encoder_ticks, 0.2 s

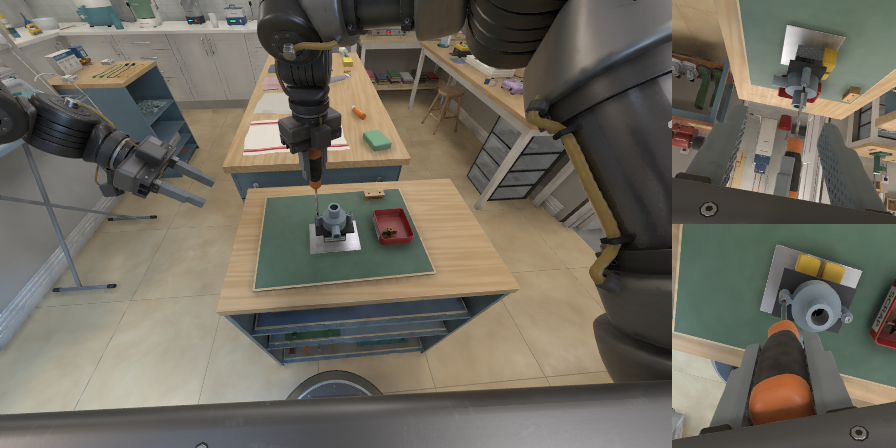R joints 125 -9 -115 73 -70 41 139, 540 29 264, 2 1 -100, 54 -84 0, 29. L joints 107 63 -95 108 -54 41 64, 489 257 259, 0 -75 -66, 100 1 0, 52. Torso joints 736. Base. Head -2 50. Camera 126 -3 567, 65 -3 -76, -4 -100 0
3473,1947,742,2874,1248,2519,3626,29,3269,2767,964,3278,1435,2510,2782,52,736,0,0,2048,2021,2614

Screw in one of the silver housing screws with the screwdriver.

3468,1943,746,2871,1235,2513,3722,0,3269,2766,964,3277,1434,2510,2782,52,735,0,0,2048,2021,2614
